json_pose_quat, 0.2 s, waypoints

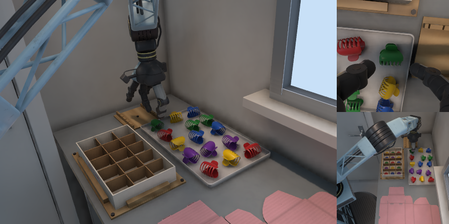R 802 103 81, -2 -3 -100, 46 89 -3, 53, tips 0 -39 176, 30 124 157, 0 37 178, -30 122 159. Base. Camera 47 -392 527, 77 45 -46, 47 -88 -8
{"arm": {"position": [0.802, 0.103, 0.081], "rotation": [0.005, -0.239, -0.971, 0.016], "gripper": 0.053, "thumb": [0.000, -0.039, 0.176], "index": [0.030, 0.124, 0.157], "middle": [0.000, 0.037, 0.178], "ring": [-0.030, 0.122, 0.159]}, "base": [0.000, 0.000, 0.000]}

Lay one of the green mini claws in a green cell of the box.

{"arm": {"position": [0.802, 0.103, 0.080], "rotation": [0.005, -0.237, -0.971, 0.017], "gripper": 0.054, "thumb": [0.000, -0.040, 0.175], "middle": [0.000, 0.038, 0.178], "ring": [-0.030, 0.126, 0.156]}}
